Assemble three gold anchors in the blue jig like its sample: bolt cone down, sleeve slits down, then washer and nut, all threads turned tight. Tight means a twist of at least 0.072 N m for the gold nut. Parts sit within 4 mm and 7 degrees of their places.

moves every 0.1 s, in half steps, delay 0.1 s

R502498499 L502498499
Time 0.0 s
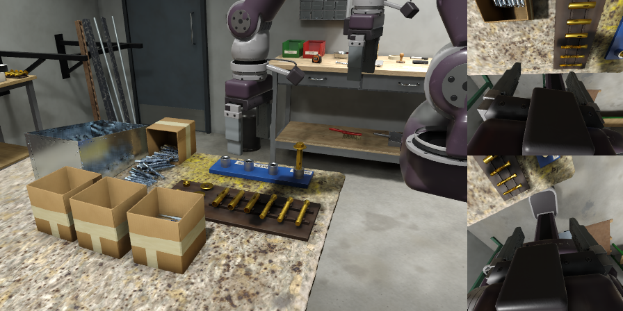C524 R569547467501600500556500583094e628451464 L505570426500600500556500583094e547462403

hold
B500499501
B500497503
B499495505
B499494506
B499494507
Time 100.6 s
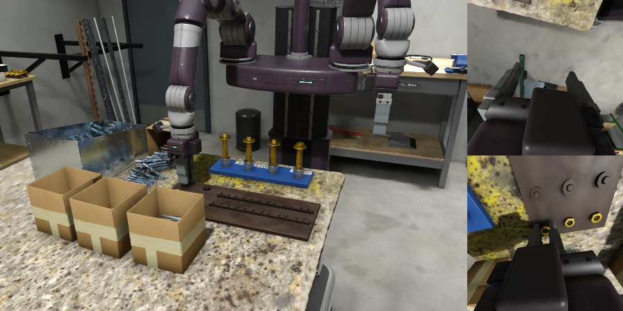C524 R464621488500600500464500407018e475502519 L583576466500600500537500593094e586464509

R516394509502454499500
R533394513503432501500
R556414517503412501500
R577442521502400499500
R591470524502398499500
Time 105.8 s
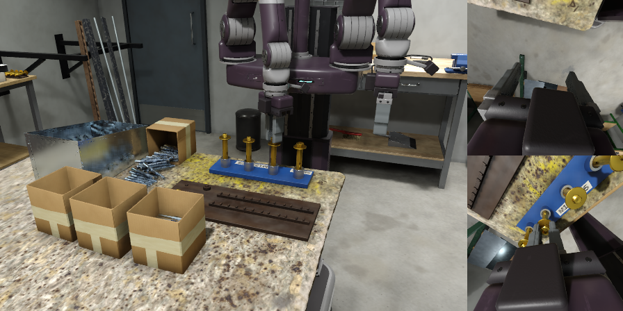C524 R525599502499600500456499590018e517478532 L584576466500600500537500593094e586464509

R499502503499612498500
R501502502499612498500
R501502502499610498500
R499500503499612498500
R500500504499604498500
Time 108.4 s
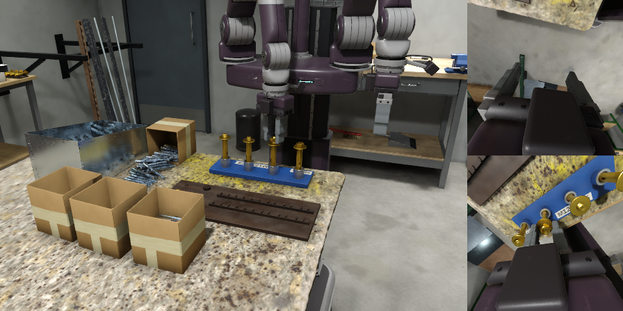C524 R525599502500600500422500562029e516478533 L584576466500600500537500593094e586464509

R499500503501384502500
R499500503501384502500
R499498503500388500500
R499498503500386500500
R499498503499388503500
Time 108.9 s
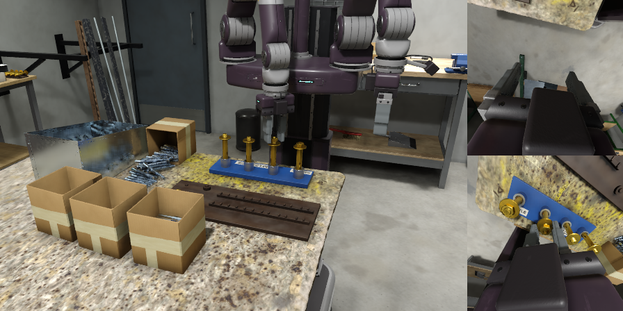C524 R525599502500600500409500458029e516478533 L584576466500600500537500593094e586464509

R499498503499388503500
R499498503500388500500
R499500503500386500500
R499500503498386501500
R499498503498386501500
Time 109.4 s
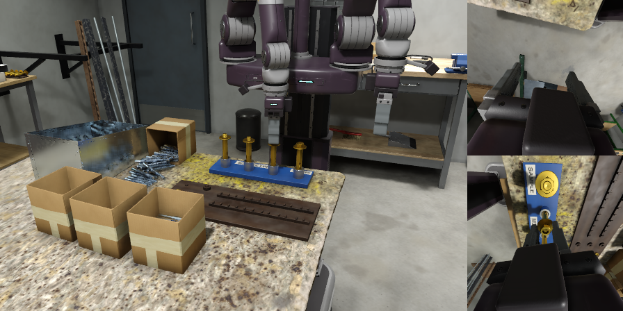C524 R525599502500600500494500400029e516478533 L584576466500600500537500593094e586464509

R500498504501388502500
R499498503501388502500
R499498503498414501484
R497500503498460501500
R497500503500490500500
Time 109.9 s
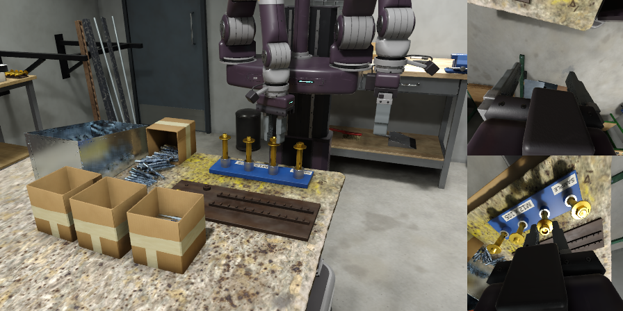C524 R525599502500600500582500442025e516478533 L584576466500600500537500593094e586464509

hold
R499500503500526500500
R500500504500574500492
R500500504499604498500
R499500503499614498500
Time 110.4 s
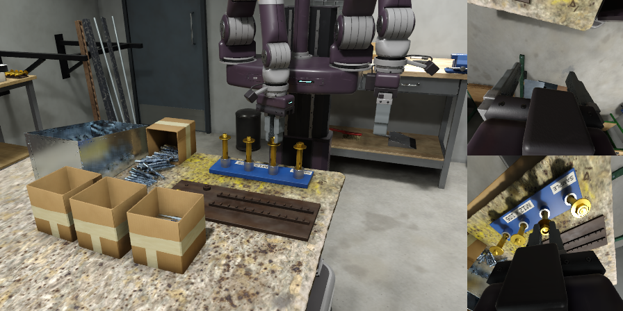C524 R525599502500600500568500427018e516478533 L584576466500600500537500593094e586464509

R499500503501614497500
R499500503501614497500
R499500503501614497500
R499500503501612497500
R501500502499614498500
